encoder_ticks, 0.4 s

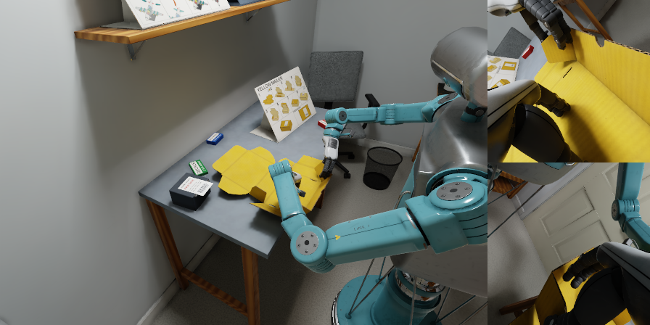R joints 55 48 -54 113 94 -68 -64, 419 -117 65, 19 17 -97, -34 94 9, 53, tips 16 12 124, 21 81 126, 4 81 125. L joints 62 24 -63 88 77 -64 -44, 500 23 15, 11 -3 -99, 4 100 -3, 95, tips 14 10 124, 21 -99 126, 4 -100 125. Torso joints 268. Base. Camera 239 736 734, 44 -67 -60, -85 -52 -5
2677,2590,1436,3330,3118,1278,1323,53,16,12,124,21,81,126,4,81,125,2758,2325,1335,3050,2928,1317,1543,95,14,10,124,21,-99,126,4,-100,125,268,0,0,2048

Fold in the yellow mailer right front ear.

2678,2488,1392,3343,2945,1343,1503,52,14,13,124,22,80,126,4,80,126,2752,2323,1333,3038,2930,1321,1532,80,16,3,125,21,-99,126,4,-100,126,267,0,0,2048
